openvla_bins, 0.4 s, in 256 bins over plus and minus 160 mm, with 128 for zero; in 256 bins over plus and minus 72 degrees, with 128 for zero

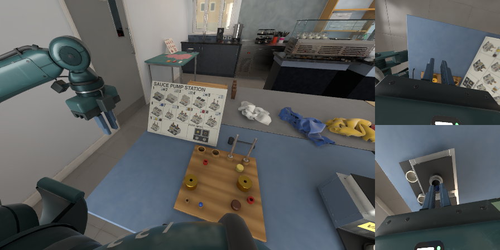R 570 148 314, 1 78 63, 34 -60 73, 12. L -245 10 399, 0 78 63, 34 -59 73, 17. Base. Camera 518, 0 -78 -63

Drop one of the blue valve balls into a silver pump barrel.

127 137 134 128 128 128 0 128 128 128 128 128 128 40 128 128 128
